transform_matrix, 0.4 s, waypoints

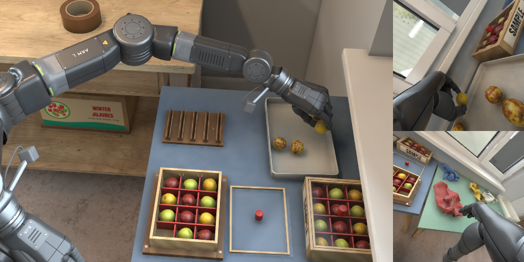R 429 -75 187, 0 0 -100, 100 -9 0, 96, tips 15 -12 123, 21 106 124, 4 106 125, -13 107 122, -28 104 102. L 775 541 58, 45 20 -87, -88 28 -39, 15, tips 15 -25 124, 15 -68 125, 7 -43 69, -10 -41 61, -21 -39 56. Camera 801 -382 1034, -24 61 -76, 93 36 0
right matrix: 0.088 0.996 -0.003 0.429 0.996 -0.088 0.001 -0.075 0.001 -0.003 -1.000 0.187; gripper: 0.096; thumb: 0.015 -0.012 0.123; index: 0.021 0.106 0.124; middle: 0.004 0.106 0.125; ring: -0.013 0.107 0.122; little: -0.028 0.104 0.102
left matrix: -0.168 -0.876 0.453 0.775 -0.938 0.284 0.201 0.541 -0.304 -0.391 -0.869 0.058; gripper: 0.015; thumb: 0.015 -0.025 0.124; index: 0.015 -0.068 0.125; middle: 0.007 -0.043 0.069; ring: -0.010 -0.041 0.061; little: -0.021 -0.039 0.056

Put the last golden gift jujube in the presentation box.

right matrix: 0.089 0.996 -0.004 0.429 0.996 -0.089 0.001 -0.075 0.001 -0.004 -1.000 0.187
left matrix: -0.429 -0.783 0.450 0.746 -0.864 0.501 0.049 0.494 -0.264 -0.368 -0.892 0.095; gripper: 0.000; thumb: 0.015 -0.032 0.123; index: 0.015 -0.061 0.124; middle: 0.007 -0.044 0.065; ring: -0.010 -0.042 0.058; little: -0.021 -0.041 0.052
